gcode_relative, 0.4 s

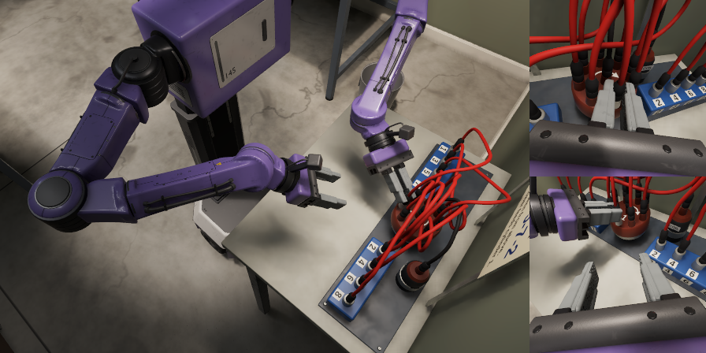R 488 -105 184, 56 60 -57, 74 -68 1, 56. L 603 19 129, 84 -34 -42, -37 -93 0, 14. Base. Camera 645 -455 867, -37 34 -86, 73 69 -4

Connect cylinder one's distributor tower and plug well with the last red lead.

T2 G91 G1 X-1.4 Y-0.6 Z13.5 A-0.8 B-1.8 C0.0 S0.0
